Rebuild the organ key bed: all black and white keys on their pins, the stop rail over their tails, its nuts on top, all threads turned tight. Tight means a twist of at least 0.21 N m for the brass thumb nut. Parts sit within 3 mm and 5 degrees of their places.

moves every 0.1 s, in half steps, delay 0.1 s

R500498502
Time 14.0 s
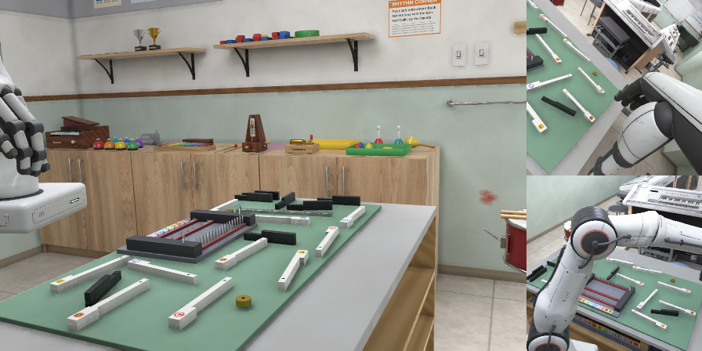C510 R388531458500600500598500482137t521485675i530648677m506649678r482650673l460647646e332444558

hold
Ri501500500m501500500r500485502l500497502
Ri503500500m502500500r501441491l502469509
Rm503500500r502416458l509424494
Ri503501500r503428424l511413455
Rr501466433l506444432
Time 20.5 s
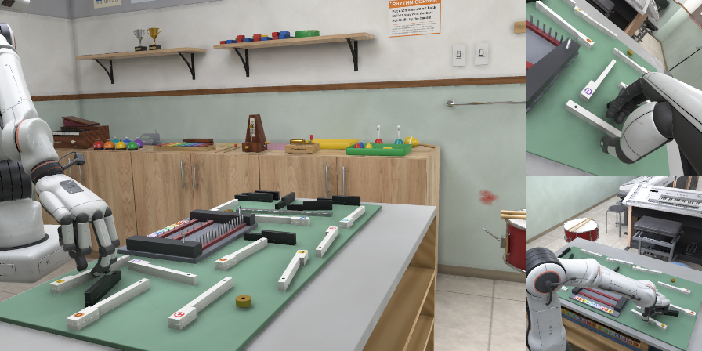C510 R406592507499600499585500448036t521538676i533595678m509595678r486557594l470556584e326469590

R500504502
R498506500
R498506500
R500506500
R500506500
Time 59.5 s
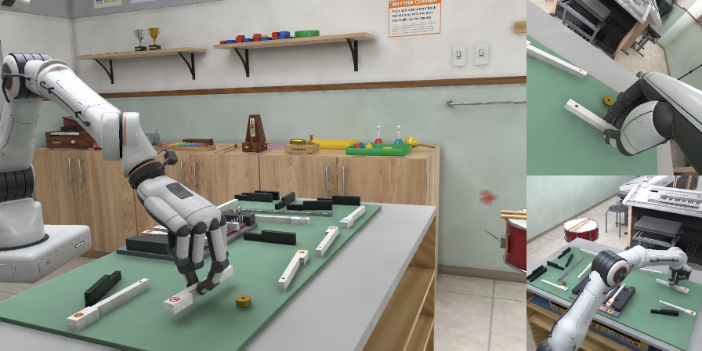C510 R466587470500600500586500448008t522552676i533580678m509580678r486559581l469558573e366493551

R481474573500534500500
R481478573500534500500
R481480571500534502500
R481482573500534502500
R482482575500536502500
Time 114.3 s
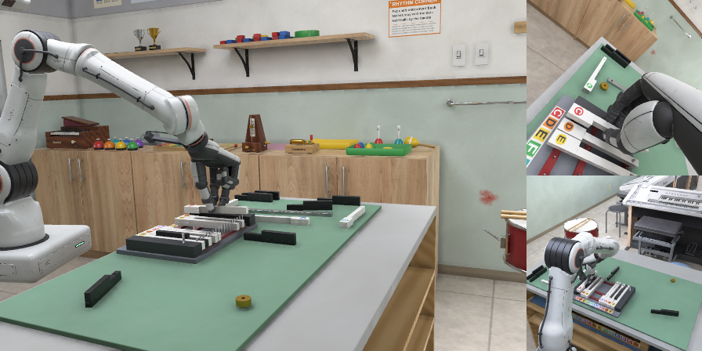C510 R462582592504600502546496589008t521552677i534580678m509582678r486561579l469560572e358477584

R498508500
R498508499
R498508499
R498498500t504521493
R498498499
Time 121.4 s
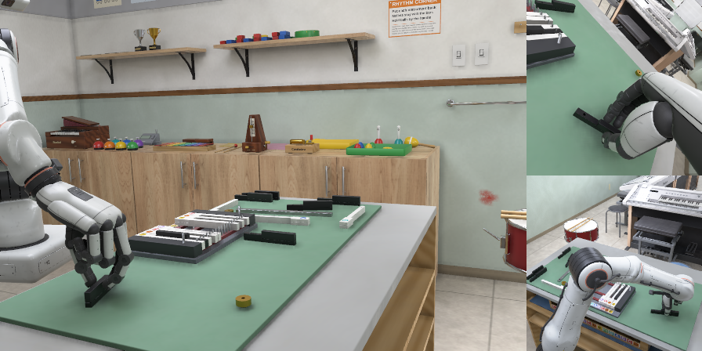C510 R418591484500600500599500488016t521546676i534582679m509584678r486557594l470556584e341477562

Rt500504500i499497499m500494499
Rt500501500m500499500
Rt501508498i499496499m500497499r500500498l500500499
Rt502516495i499492498m499494497r500500496l500500496
Rt502521493i498489496m499491495l501500496
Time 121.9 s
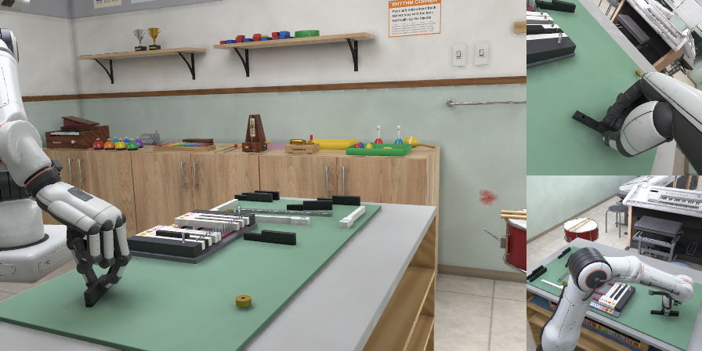C510 R418591484500600500599500488009t521548677i534578678m509579678r486557594l470556584e341477563

Rr500500496l501501496
Rt502520494i497489496m500490496r500500496l501501496
Rr500500496
Rr499501496l500501497
R500496502m499490495r499501496l500501497
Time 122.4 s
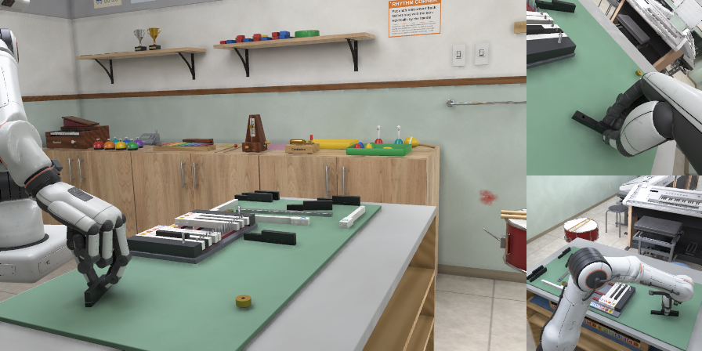C510 R418591484500600500599500488007t521550676i534577678m509579678r486557587l470557578e341477563

R500482502
R503468505500504500500r500501496l500501497
R513456526500514500500
R523450550500526500500
R526460562498532500500r500502498l500501499
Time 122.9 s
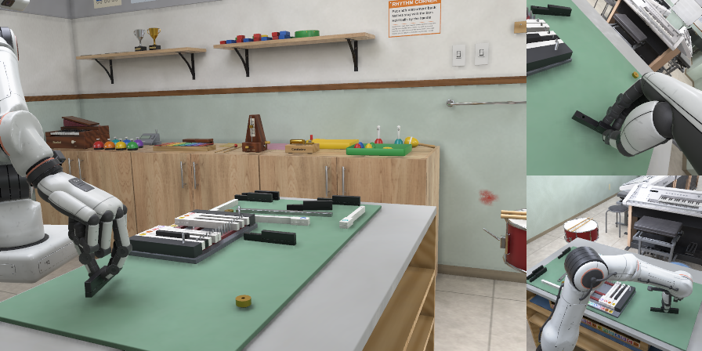C510 R419585486500600500599500483007t521550677i534577678m509578678r486558581l469558574e339475567

R526476562498532500500
R527486559498532500500
R527486557500530500500t502520493r499502499
R523488552500526500500
R520490547500524500500
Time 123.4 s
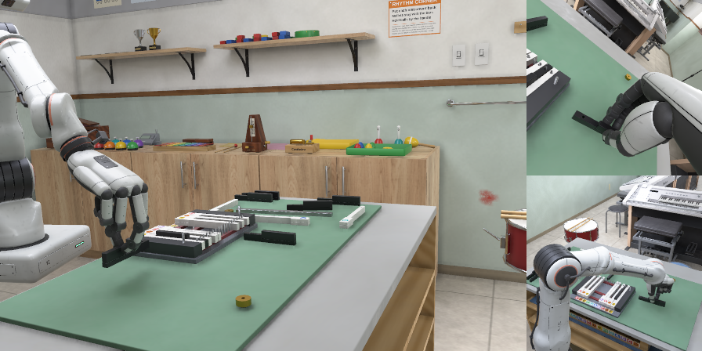C510 R427579502500600499589500455007t521550677i534577678m509578678r486560580l469560573e333470583

R521492542500524500500
R521494542500524500500
R521494544500522500500
R520494545500522500500
R520494545500524500500
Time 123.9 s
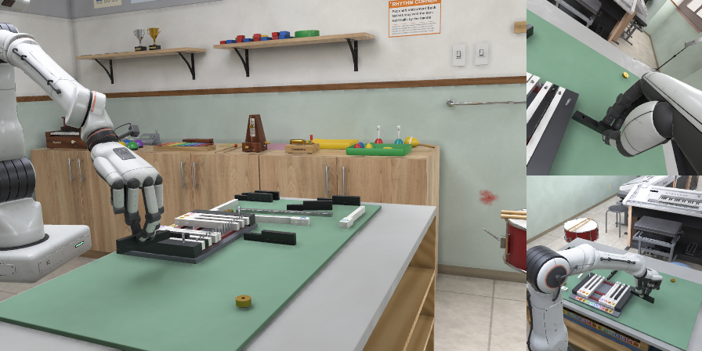C510 R432577514499600498577500437007t521550676i534577678m509578678r485561579l469560572e329470590

R521494544500526500500
R521496544500526500500
R522496548500526500500
R530494562500534502500
R539494581499546502500
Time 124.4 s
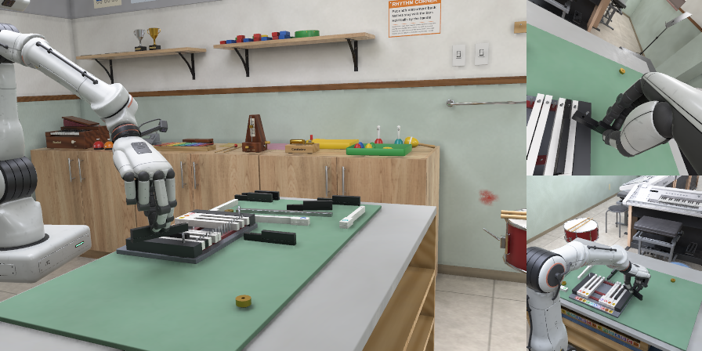C510 R438576526499600498560499420007t521550676i534577678m509578678r485561579l469560572e329469591

R547494597499554502500
R552494607500558502500
R555494612500560502500
R556498614501562504500
R554500614503562505500
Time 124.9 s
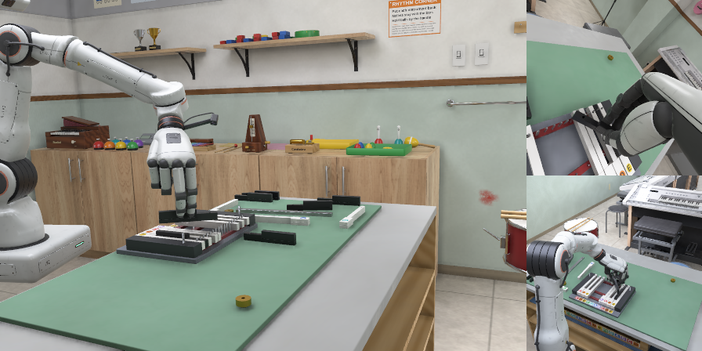C510 R451573552498600497514497401007t521550676i534577678m509578678r485561579l469560572e346472592

R553502612503562505500
R549504605505558503500
R541508587505548503500
R528512561505534503500
R516520537505520503500
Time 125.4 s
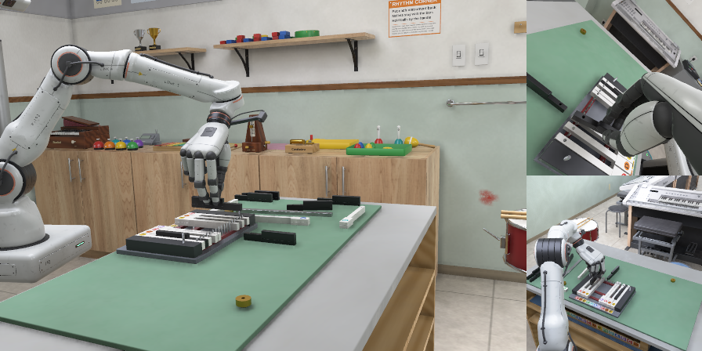C510 R464573580495600498461496408007t521550676i534577678m509578678r485561579l469560572e376486601

R506518515504508501500
R501508504
hold
hold
R498500499502500500500
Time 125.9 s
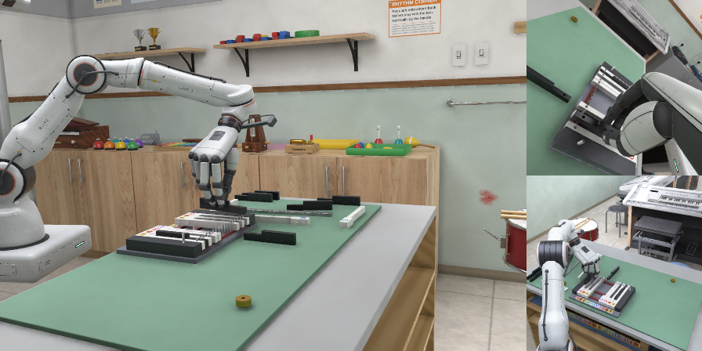C510 R467577586494600500452497412007t521550676i534577678m509578678r485561579l469560572e382491602

hold
hold
hold
R497498497
R495496495
hold
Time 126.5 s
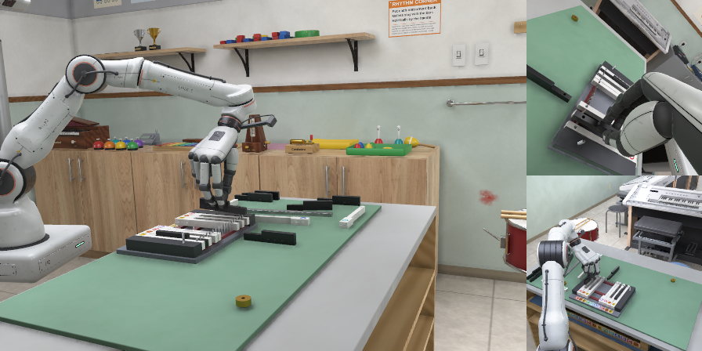C510 R467577585494600500452497412007t521550676i534577678m509578678r485561579l469560572e382491602

hold
hold
R500498500498500500500
R500498500496500499500
R500502500
R498506500498500500500
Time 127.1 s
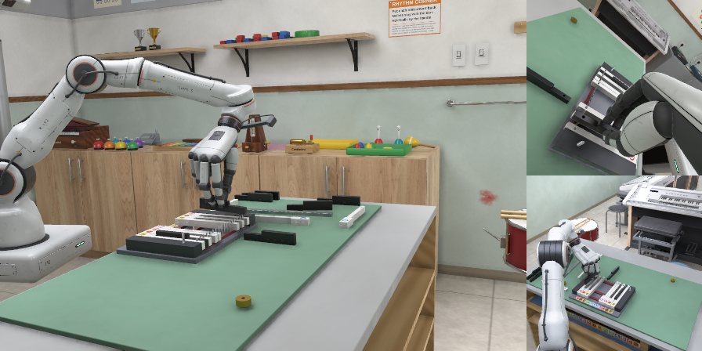C510 R467577585494600498452496412007t521550676i534577678m509578678r485561579l469560572e382491602

R498508500
R498508499
R498508499
R498508499
R498508499
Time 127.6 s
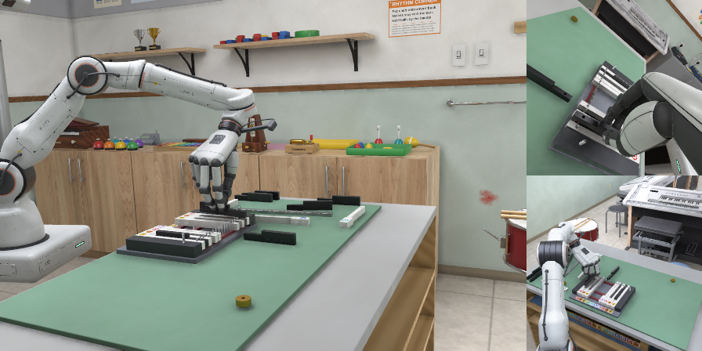C510 R467579585494600498452495412007t521550676i534577678m509578678r485561579l469560572e383492603

R498508499
R498508499
R498508499
R498508499
R498508499
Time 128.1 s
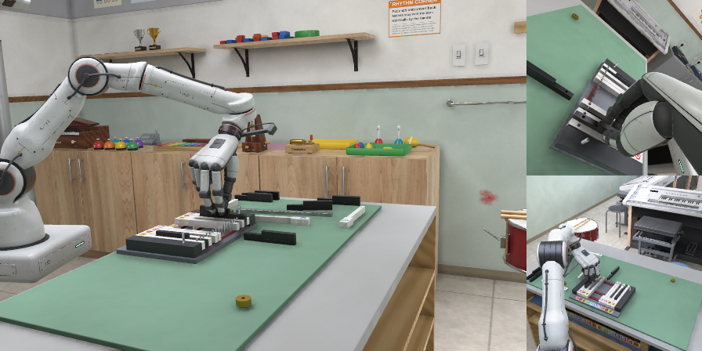C510 R467582585494600498452495412007t521550676i534577678m509578678r485561579l469560572e383492603

R498508500499500496500
R496506501498500492500
R494502501496500491500
R492502502495500489500
R492504502496500491500
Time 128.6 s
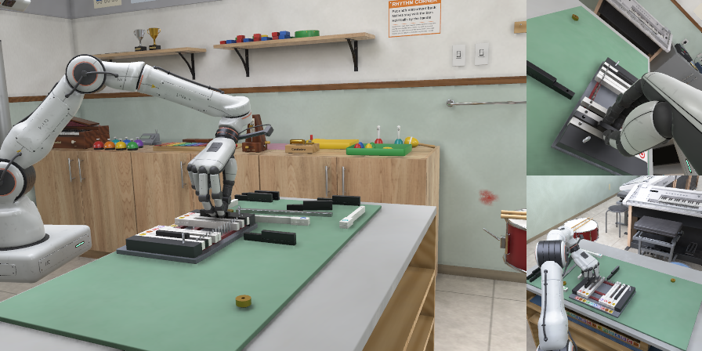C510 R466584586499600495452496412007t521550676i534577679m509578678r485561579l469560572e381491603

R494506500
R500498498
R498498499
hold
R498498499
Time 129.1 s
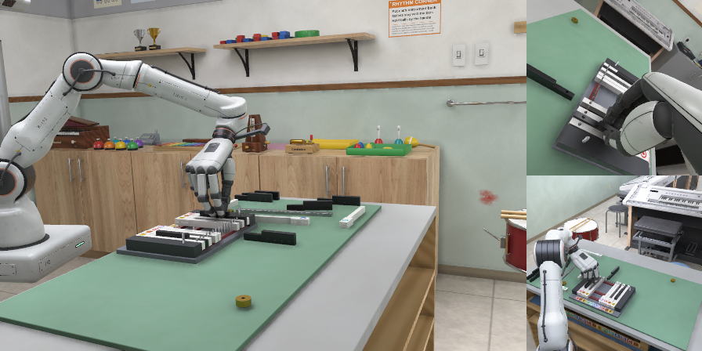C510 R466584586502600494452496412007t521550676i534577679m509578678r485561579l469560572e379489604

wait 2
Rt501517495i498491497m499491496
Rt500507498i499496499m499496498
Rt500499500i500501500m500501500
Rt500499500
Rt500499500i500502500m500502500
Rt500498500i500502500m500502500
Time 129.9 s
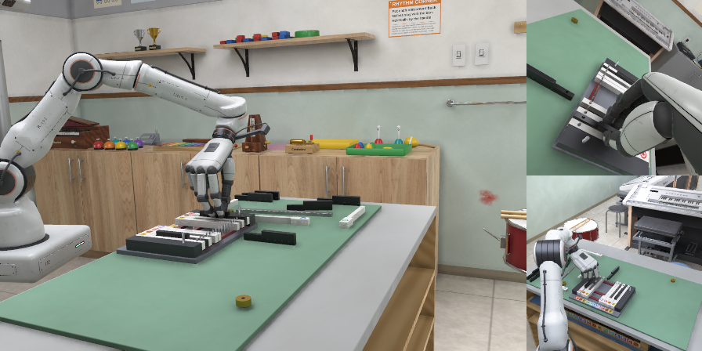C510 R466584586502600494452496412010t521548677i534578679m509580678r485561579l469560572e379489604

Rt500495500i500505500m500505500r500500501l500500501
Rt500494500i500508499m500506499r500499502l500500504
Rt500494500r500497508l501497507
Ri500504500m500502500r500498505l502495506
Rt500494501r500498509l501497506
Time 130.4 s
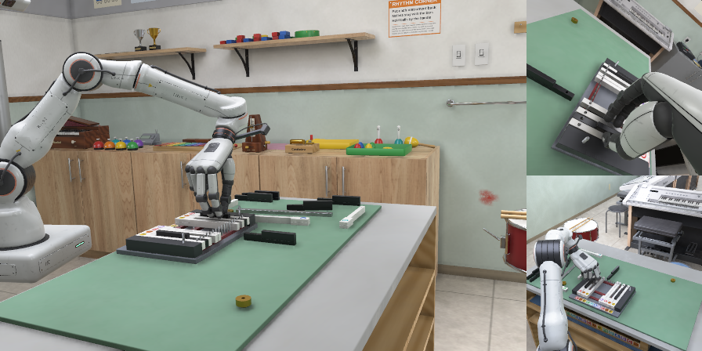C510 R466584586502600494452496412019t521546676i534586678m509586677r486560582l468559576e379489604

R498494500r500499507l501499505
R499488502i500499500r500499507
R499478502t500497501r500500503l501500503
R498470500t500503500
R498476499t500506500
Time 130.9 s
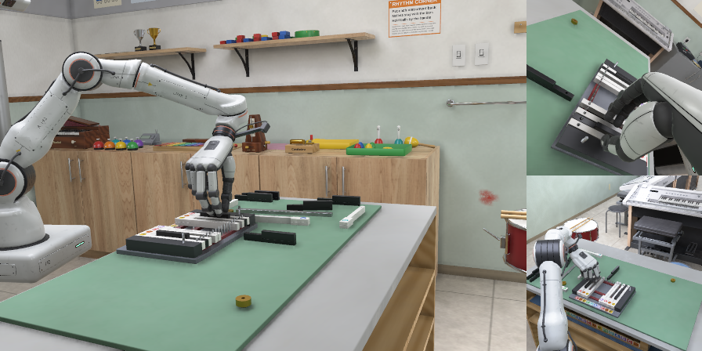C510 R466582586502600494452496412025t521540677i534587678m509587678r486557593l470555584e379489604

hold
hold
hold
R498482507500494500500t500499500i500502500m500502500
R496470517500484500500t500493500i500507500m500507500
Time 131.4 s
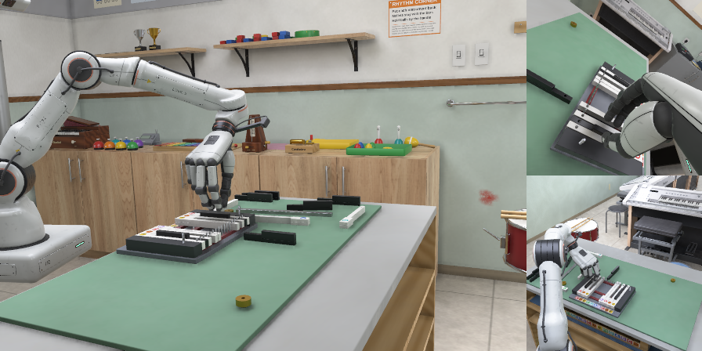C510 R466579586502600494452496412019t521546677i534586678m509587678r486558593l470555585e378488604

R495474536502468500500t500492500i500508500m500508500
R493490555502452501500
R495498569502440501500
R494500576502436500500
R493502578502432500500
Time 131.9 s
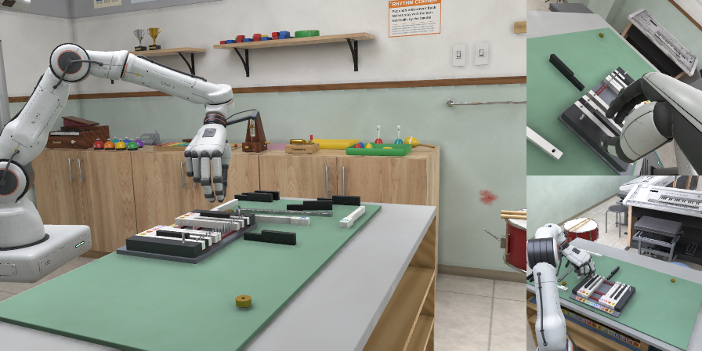C510 R466575598502600496485497401035t521538677i534595678m509595678r486558593l470555585e368482607

R493504578502432501500
R491504579502432501500
R493504578502432501500
R493504578502432501500
R493502578502434501500
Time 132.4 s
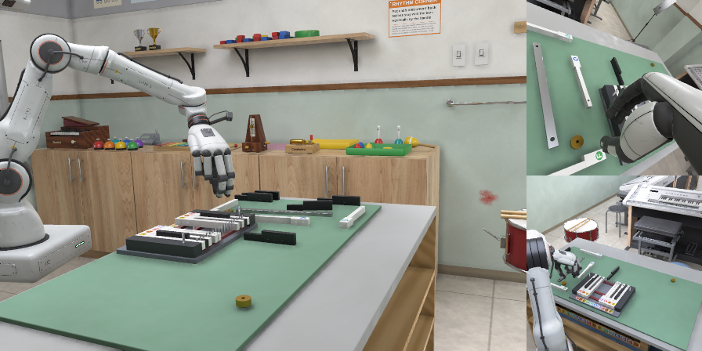C510 R464577620501600498547498412036t521538677i534595678m509595678r486558593l470555585e355476608

R494500574502436500500
R496500565502442500500
R495500553502454501500
R497498538504466501500
R499498519504482499500
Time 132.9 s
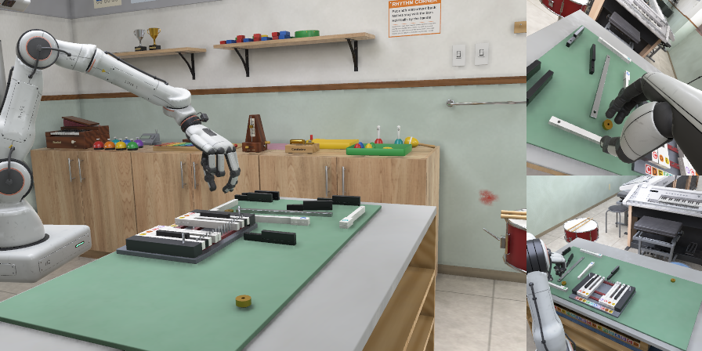C510 R463578639500600498586499450036t521538677i534595678m509595678r486558593l470555585e348473607

R499496504
R500496498502500500500
R500498498
hold
hold
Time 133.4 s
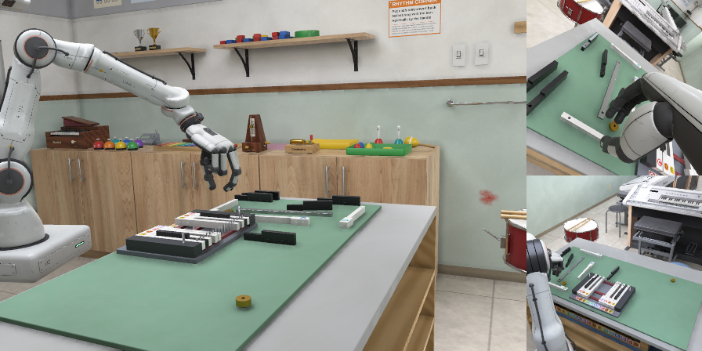C510 R463578641500600500590500457036t521538677i534595678m509595678r486558593l470555585e347473606

hold
R497510497t500506500i500493500m500495500
R497526495
R497542495500498500500t500506500m500494500
R497552495t500503499i499497499m500498499
R497550497t501507498i499496498m500496498r500500497l500501497
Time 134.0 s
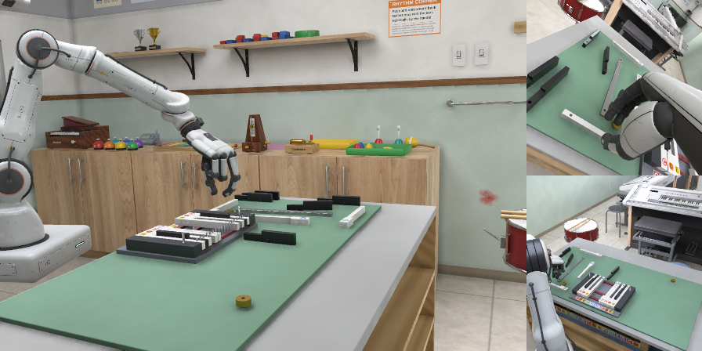C510 R463583641500600500590500457024t521544677i534588678m509590678r486558593l470555585e348474607

R497542497t500501500i500501500m500499500r500499500l501500500
R497526497t500499501l500500501
R498514499r500500502
R498504499
hold
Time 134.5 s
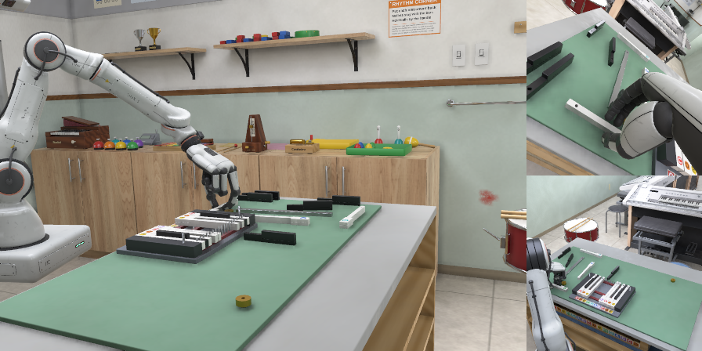C510 R462593641500600500591500458022t522545677i534588678m509588678r486557593l469555585e352475609

Rl501500500
hold
Rt500504500i500497500m500497500
Rt500506500i500494500m500495500
Rm500495500
Rt500505500i500494500m500495500
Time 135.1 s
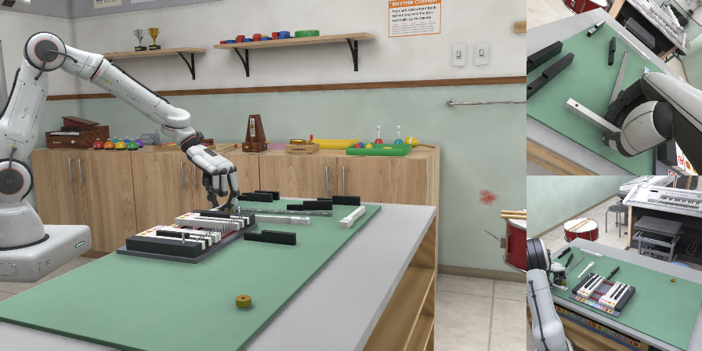C510 R462593641500600500591500458014t522549677i534585678m509584678r486557594l470556585e352475609

Rt500505500i500494500m500495500
Rt499500500i500494500m500494500
Rt500508497i499497498m499497498r500500499l500500499
Rt501516494i498494497m499495496r500500496l500500496
Rt502524491i498493496m499493495l501500496
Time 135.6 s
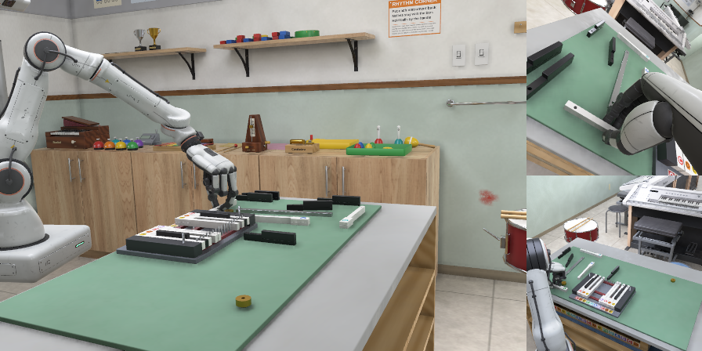C510 R462593641500600500591500458009t521550677i534580678m509580678r486557593l470556585e352475609

Rt502520493i498491497r500500496l501501496
Rm499491496r500500496l501501496
Ri498490496r500500496
Rr500501496l501501497
Rr500501496l500501497
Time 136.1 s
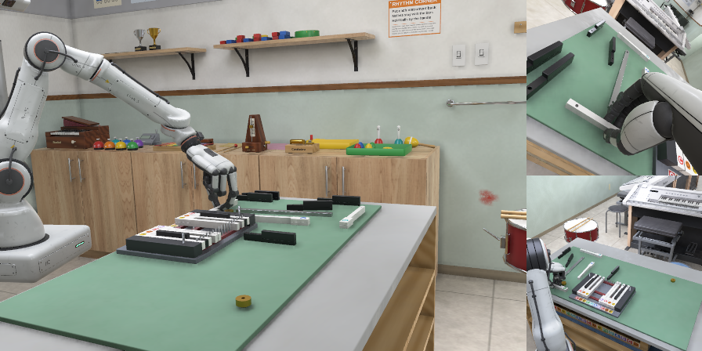C510 R462593641500600500591500458007t521553676i533581678m508581678r486557587l470557578e352475609

hold
Rr499501496l500501497
hold
R500496498r499501497l500501497
R500482498
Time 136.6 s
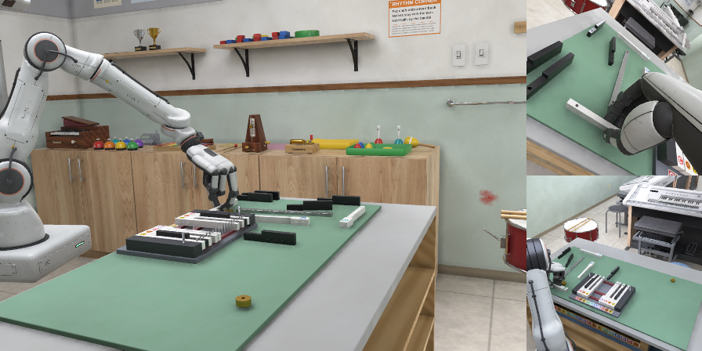C510 R462593641500600500591500458007t521553676i534581678m508581678r486558581l469558574e352475609

R499466494500504500500r500502498
R495450479500516498500
R493444456500530498500
R491448430501548498500
R488462412500562500500
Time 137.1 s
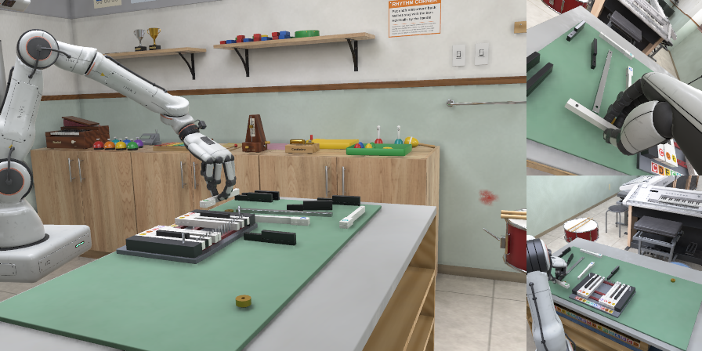C510 R462582634501600500582499443007t521553676i534581678m508581678r486560579l469559572e348474606

R486474404498566500500
R488480402498568499500
R487484400498568499500
R488488402496568501500
R489490402496570501500
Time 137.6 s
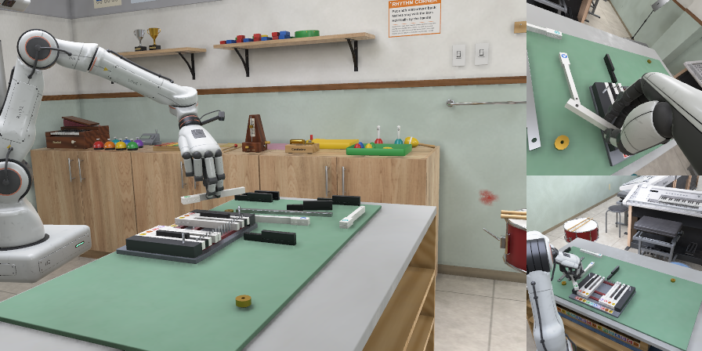C510 R459576609503600500534499406007t521553676i534581678m508581678r486560579l469559572e350474604

R489492402496568501500
R487494400496568501500
R488500402496568501500
R489510416496558501500
R492520436496546501500
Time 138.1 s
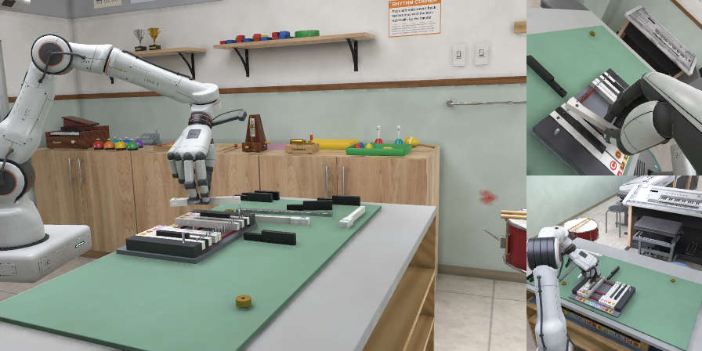C510 R456575583502600496472497404007t521553676i534581678m508581678r486560579l469559572e361478601

R494526460496528501500
R498528482
R497518497498502500500
hold
hold
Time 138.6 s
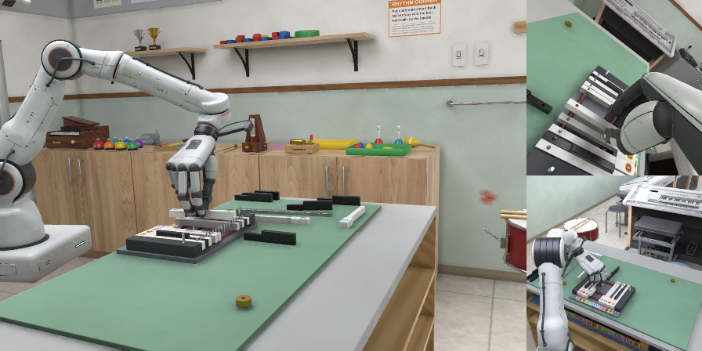C510 R455581576501600494456495410007t521553676i533581678m508581678r486560579l469559572e368481599

R498498499
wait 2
R498500500499500502500
R498502500
R498506499
R498508499
R498510499
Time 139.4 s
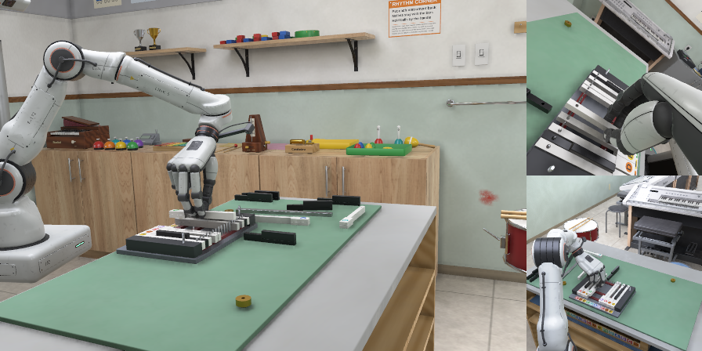C510 R455582576499600494456494410007t521553676i533581678m508581678r486560579l469559572e369482600

R498508499
R498508499
R498508499
R498508499
R498498499
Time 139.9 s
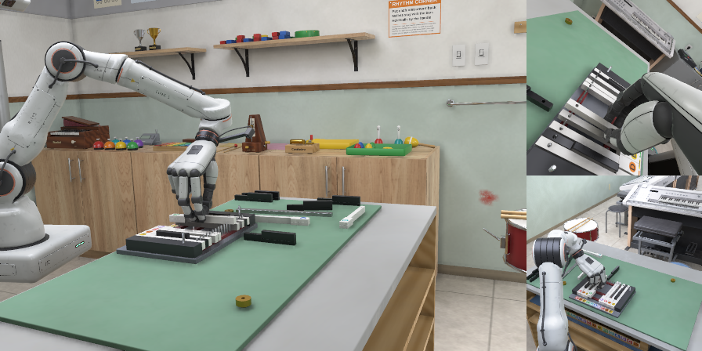C510 R455584576500600493456494410007t521553676i534581678m508581678r486560579l469559572e370483600

hold
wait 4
R498496500
R499496502500502500500
hold
Rt502517494i498489496m500490495r500501500
